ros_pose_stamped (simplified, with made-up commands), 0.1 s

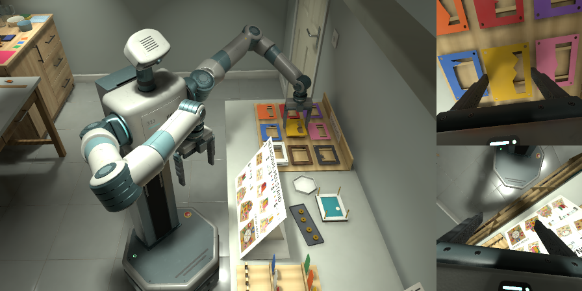R 359 -45 337, 0 0 -100, 0 100 0, 128. L 281 714 58, 0 0 -100, 71 71 0, 104. Base. Camera 1036 -586 1227, -54 52 -67, 71 71 -3
right_pose: {position: {x: 0.3591, y: -0.0445, z: 0.3365}, orientation: {x: 0.000, y: -1.000, z: 0.001, w: 0.001}}
right_gripper: {position: 0.1280}
left_pose: {position: {x: 0.2809, y: 0.7139, z: 0.0582}, orientation: {x: -0.383, y: -0.924, z: -0.001, w: 0.002}}
left_gripper: {position: 0.1042}
base: {forward: 0.0000, left: 0.0000, turn_left: 0.000}

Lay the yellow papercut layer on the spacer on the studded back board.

right_pose: {position: {x: 0.3589, y: -0.0446, z: 0.3365}, orientation: {x: 0.000, y: -1.000, z: 0.000, w: 0.001}}
left_pose: {position: {x: 0.2904, y: 0.7075, z: 0.0608}, orientation: {x: -0.383, y: -0.924, z: -0.001, w: 0.002}}
left_gripper: {position: 0.1003}
